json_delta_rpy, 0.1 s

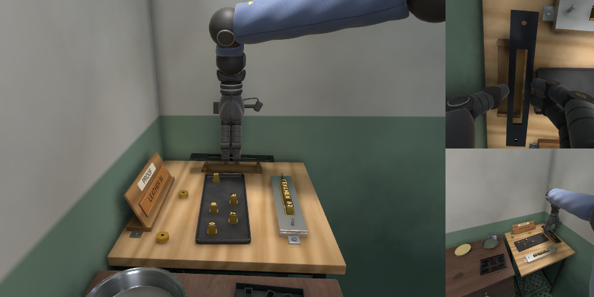R 1016 -353 58, 0 0 -100, -54 84 0, 35, tips 0 -29 176, 15 28 177, -15 28 178. Base. Camera 530 341 406, 56 -75 -36, -80 -59 -1

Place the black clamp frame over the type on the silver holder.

{"arm": {"position": {"x": -7.8, "y": 3.2, "z": 1.1}, "rotation": {"roll": 0.1, "pitch": -0.1, "yaw": -5.1}, "grip": 0.13}}
